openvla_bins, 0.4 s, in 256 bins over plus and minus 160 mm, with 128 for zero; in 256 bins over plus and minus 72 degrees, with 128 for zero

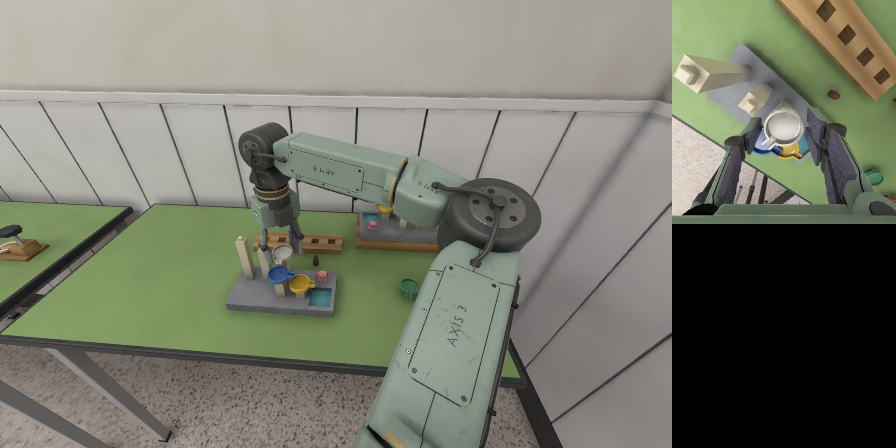R -123 61 608, 0 81 59, 80 -35 48, 57. Base. Camera 530, 0 -81 -59

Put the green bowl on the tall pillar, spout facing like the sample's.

138 108 112 128 128 128 121 128 128 128
